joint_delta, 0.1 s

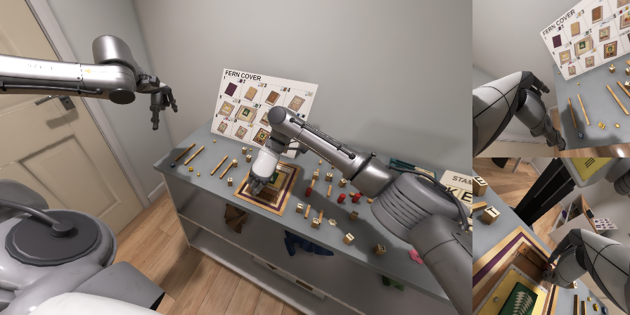R joints 77 5 -59 68 110 -96 -108, 525 178 28, -2 25 -97, -100 -1 2, 9, tips 16 33 134, 17 68 135, 7 48 69, -11 46 62. L joints 52 115 -58 129 73 -50 60, 519 523 212, 0 0 -100, -97 -26 0, 73, tips 9 10 133, 17 -112 134, 7 -47 80, -11 -44 71. Torso joints 649. Base. Head 28 41. Camera 129 44 535, 66 36 -66, 48 -88 0

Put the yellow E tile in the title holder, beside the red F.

R501501501502501499502499t500500500i500501500m500499507r500497507 L492497494505487513502493t501494501i499504501m500500500r500501500
